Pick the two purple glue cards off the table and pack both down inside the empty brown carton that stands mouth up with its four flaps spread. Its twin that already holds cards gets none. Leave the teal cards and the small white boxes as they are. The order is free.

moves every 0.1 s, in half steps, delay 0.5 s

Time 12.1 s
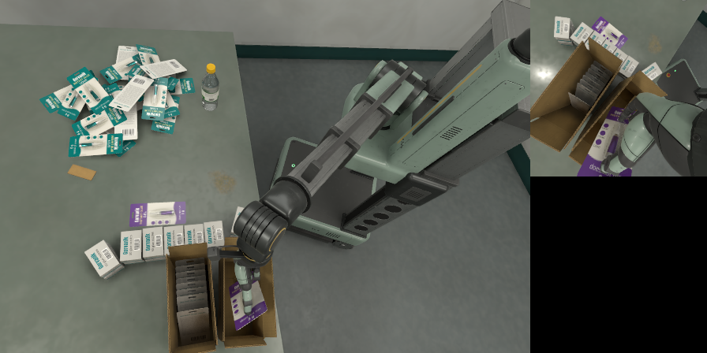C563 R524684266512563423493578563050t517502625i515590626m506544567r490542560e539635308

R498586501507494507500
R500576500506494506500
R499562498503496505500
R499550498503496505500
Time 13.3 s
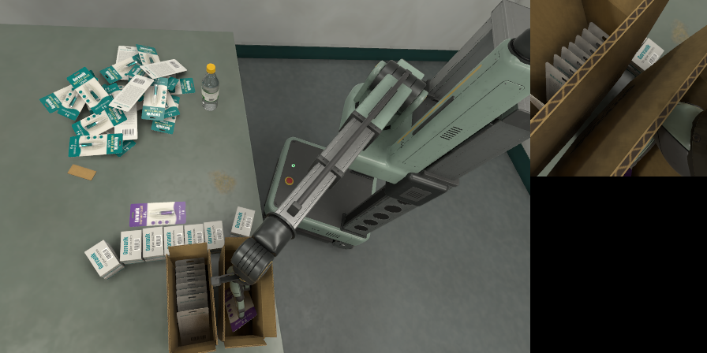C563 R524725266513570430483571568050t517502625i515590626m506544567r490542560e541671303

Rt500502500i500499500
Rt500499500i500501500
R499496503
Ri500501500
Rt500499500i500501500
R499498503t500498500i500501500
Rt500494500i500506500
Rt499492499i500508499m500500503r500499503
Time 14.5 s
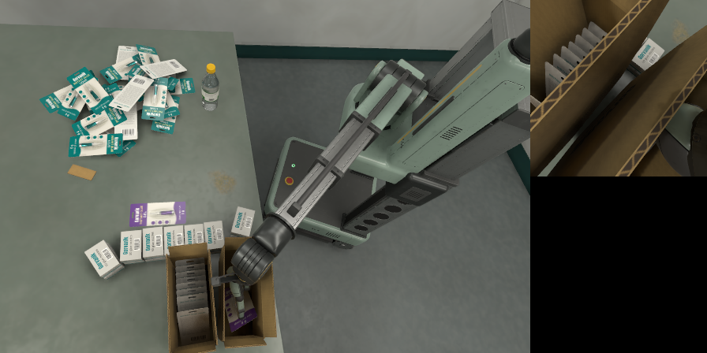C563 R524726266512570430482571568054t516499625i515593626m506544567r490542560e541671303

Rm500500501
hold
hold
R501490509
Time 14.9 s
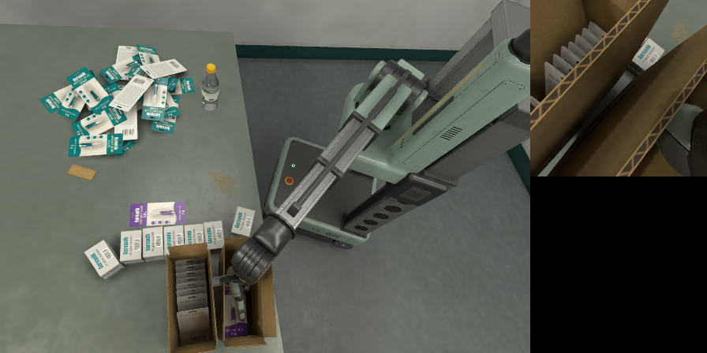C563 R524726266512570430482571568066t515492624i515601625m506544572r490541564e541671303

R500480514499502498500
R499456517498504497500
R500432514496504493500
R499404506495506492500
R499386498492506491500
R499372494492508491500
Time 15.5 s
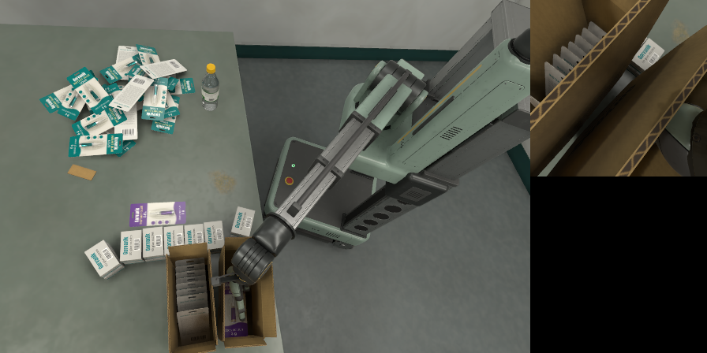C563 R524725266512570430482571568065t515492624i515601625m506544574r490541566e542670304

R500368496491506494500
R499366498492506495500
R498364501492504498500
R495354503492500503500
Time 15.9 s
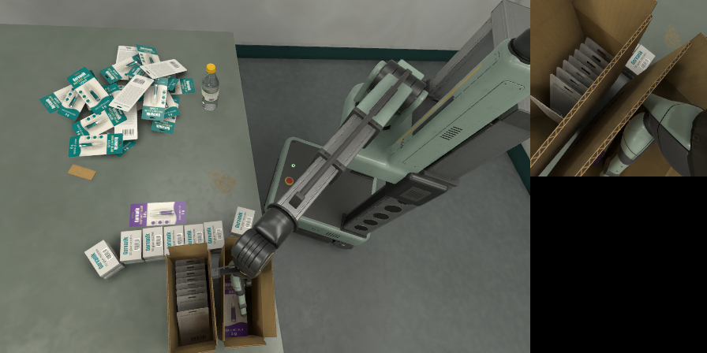C563 R524713268513568428487573567065t515492624i515601625m506544574r490541566e540658306

R487352513495496508500
R461382543500482523500
R436428578506470536500
R417480604508458547500
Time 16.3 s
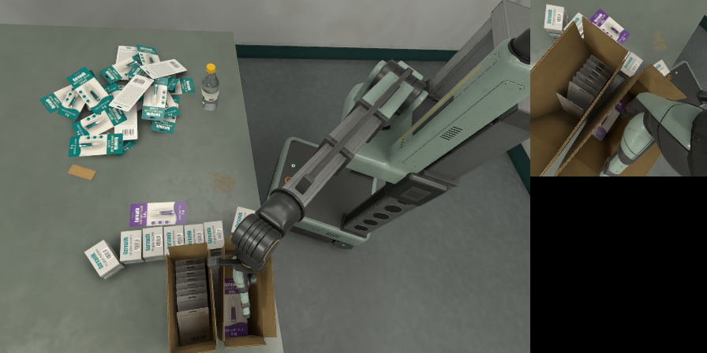C563 R524693267512565425492576564065t515492624i515601625m506544574r490541566e539644307

R409514614509454549500
R409542614508452550500
R408560610508454550500
R412578605505454549500
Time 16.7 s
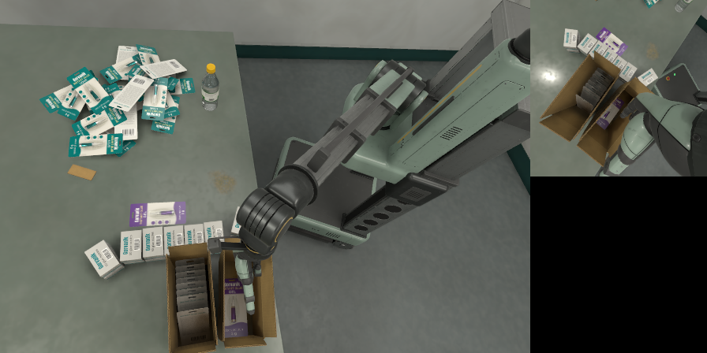C563 R521668269511563423487577562065t515492624i515601625m506544574r490541566e538623309

R412588597504454547500
R415600594503454543500
R416606588503456543500
R418614584502456541500
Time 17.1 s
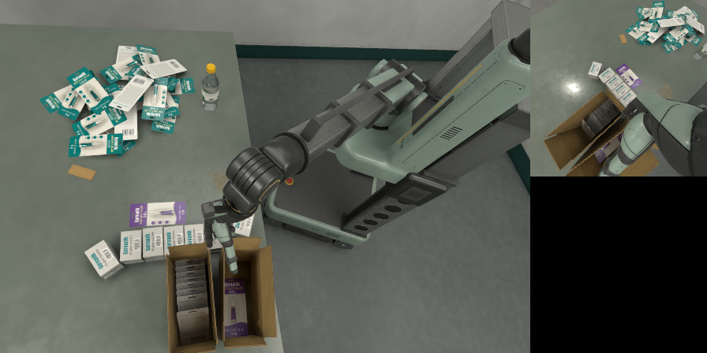C563 R507668287512570430450565557065t515492624i515601625m506544574r490541566e534624325

R421618580500456542500
R423624577499456540500
R427626572500458538500
R433628566501460535500
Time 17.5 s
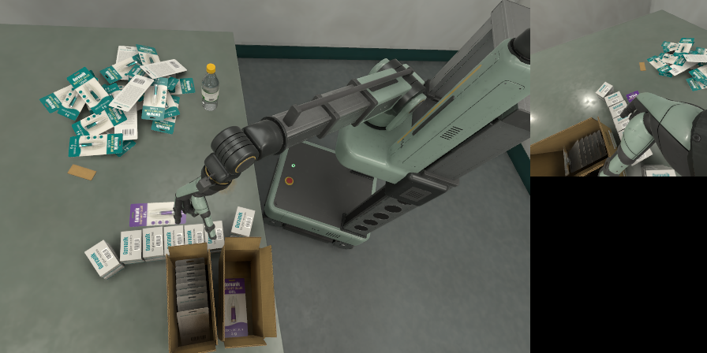C563 R491683305511575435421546540065t515492624i515601625m506544574r490541566e529640344

R437624558500464531500
R452612547500472526500
R465594534500480519500
R481566522500488512500
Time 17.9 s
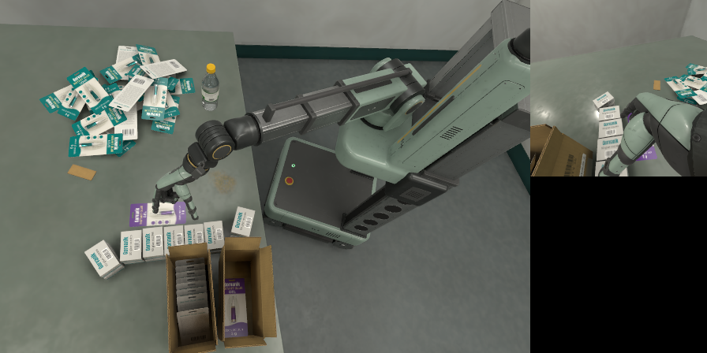C563 R477703319510578439404524516065t515492624i515601625m506544574r490541566e521662361

R489544512
R497522507
hold
hold
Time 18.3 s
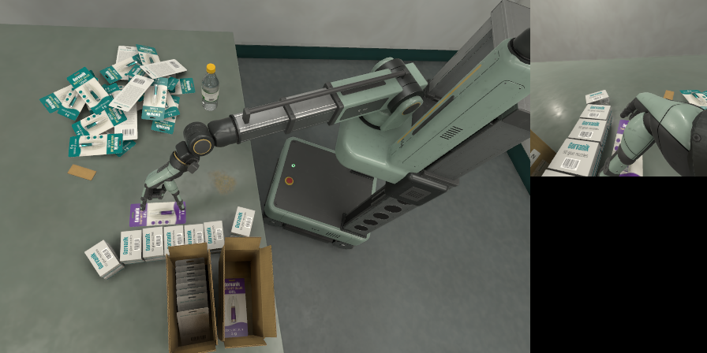C563 R466725329508580441400505493065t515492624i515601625m506544574r490541566e512684374

hold
R500506500t500502500i500498500
R502514499t500503501i500496501
R504526500500502500500t500508502i500491502m500500499r500500499
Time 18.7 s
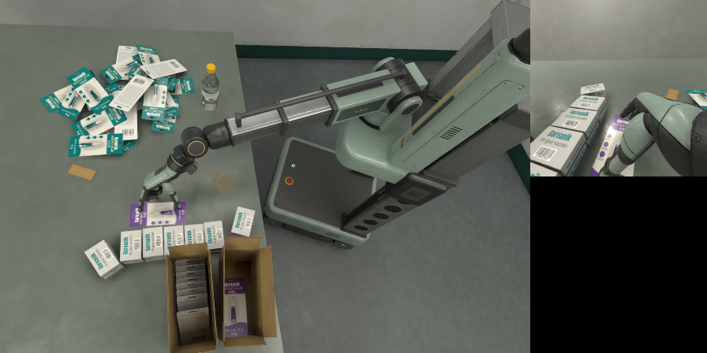C563 R463735331507581441401500488065t515492624i515601625m506544574r490541566e510693377

R504532500t500501500i500499500m500500501r500500501
R503534501t500504501i500496501m500500499r500500499
R501530502t500508501i500492501m500500497r500500497
R499522503t500498499i500503499m500500501r500500501
R499514503i500506498m500500502r500500502
